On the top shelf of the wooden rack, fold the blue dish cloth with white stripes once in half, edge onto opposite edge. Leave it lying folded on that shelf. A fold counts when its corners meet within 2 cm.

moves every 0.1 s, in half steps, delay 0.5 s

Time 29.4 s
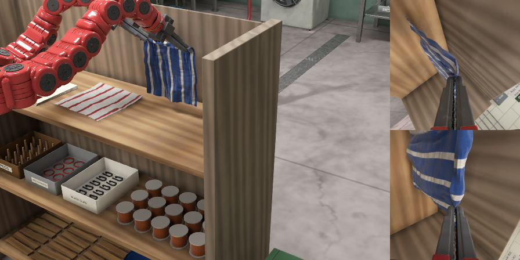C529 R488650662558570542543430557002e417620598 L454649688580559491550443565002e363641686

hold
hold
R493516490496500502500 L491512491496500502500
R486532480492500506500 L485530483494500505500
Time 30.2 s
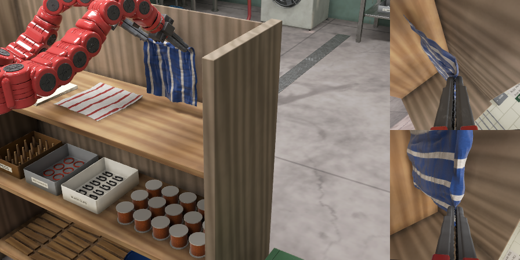C529 R488650662558570542543430557002e417620598 L454649688580559490550443566002e363641686

R458568443474502519500 L455572446481500516500
R455568442474500519500 L453568442481500516500
R456570439472500520500 L451568439479502516500
R454570440474500519500 L451568439479502516500
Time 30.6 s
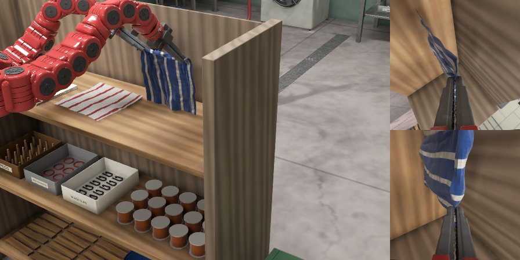C529 R484661656552578535548440564002e416623597 L450660682577562486552452570002e359647686

R453568438473500522500 L451568441479502516500
R452568436474500521500 L451568441481500516500
R456564439476500520500 L452564441483500515500
R455560442479500516500 L453562442483500515500
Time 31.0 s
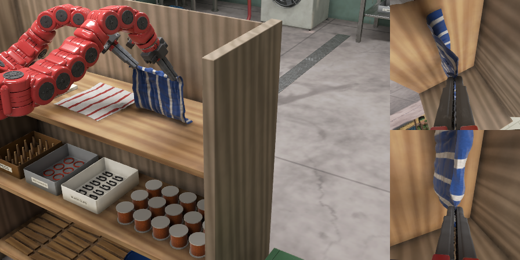C529 R477673647543588522554456572002e415626596 L443672672571567479556465575002e352654686

R458556443481500516500 L454558444484502514500
R459552446485500516500 L458552447485502511500
R461550445487500515500 L458552447489500510500
R461550445487500515500 L458552447489500510500
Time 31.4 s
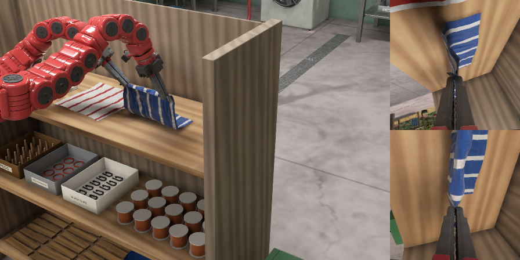C529 R469686636532595508558474577002e414630594 L435684662565570470559479578002e347661685

R460550448489498514500e483544492 L458550449490500507500
R463548449491500513500e472564511 L459548451490502507500
R464544455493500512500e466568522 L462544456490502507500
R470538459492500511500e471554523 L467536462493500508500
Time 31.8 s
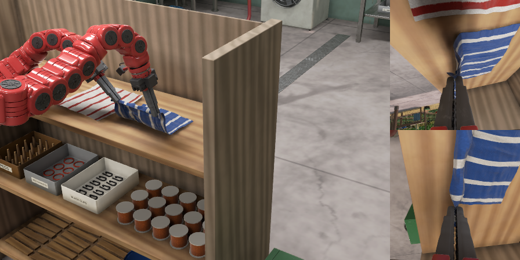C529 R462696627522597499560487579002e413634591 L428695653560571464560490579002e342668683

R477526471e485532516 L477524475
Re495516509 L487510486497500504500
R497502493498500501500
R498498496 L497498499
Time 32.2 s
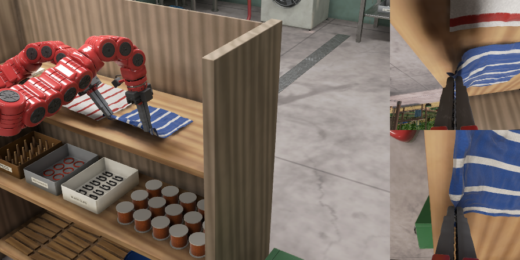C529 R456704619514599495560496580002e408643591 L421704644557571460560497580002e337675679

Le499494503
hold
hold
hold
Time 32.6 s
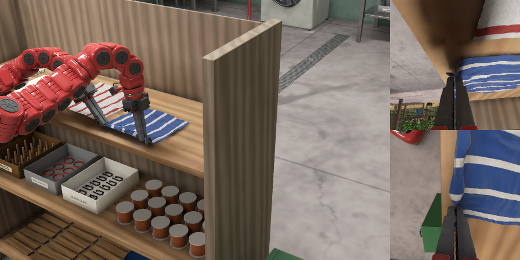C529 R453708615511599492560500580002e405647592 L419707641555572458560500580002e335677678

hold
hold
hold
hold
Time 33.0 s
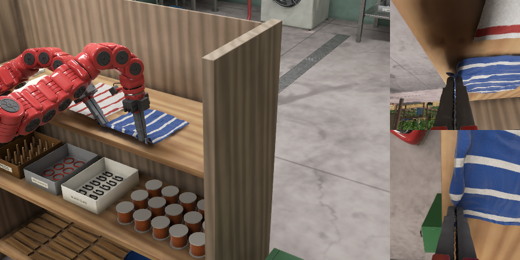C529 R453708615511599492560500580002e405647592 L419707641555572458560500580002e335676678

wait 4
R506486508e509500514 L504486509
R516474519503500496500 L512474521
R525458535506500493500 L523460535
R534450544508500489500 L532450545498500501500
R542440553513500485500 L538442553497500504500
R547436562517500481500e519464509 L545436563495500504500
R554448572524502476500e515474504 L551450571495500504500
